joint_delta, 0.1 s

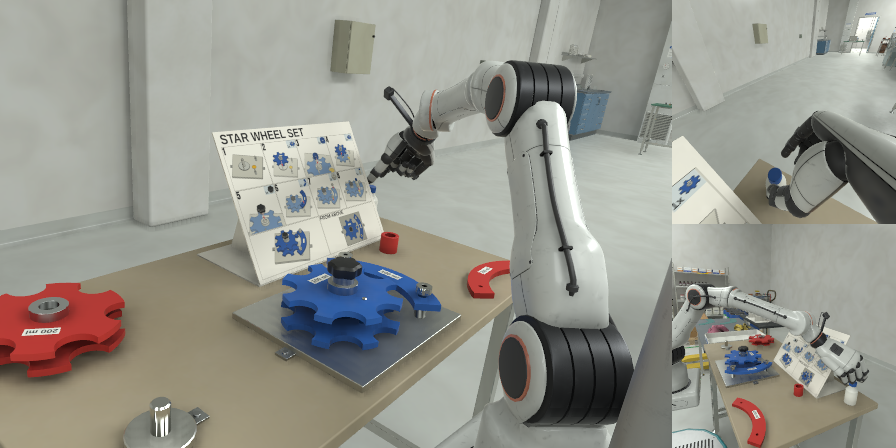R joints 38 33 72 1 30 30, 756 -465 133, 55 19 -82, 33 -94 0, 34, tips 21 28 176, 22 105 178, 9 62 106, -14 57 94, -31 56 84. Torso joints 384. Base. Camera -102 565 447, 66 -68 -33, -69 -71 10

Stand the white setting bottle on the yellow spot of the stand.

R499502499500498501497t500503500i500497500m500500500r500500500l500500501 B500500500
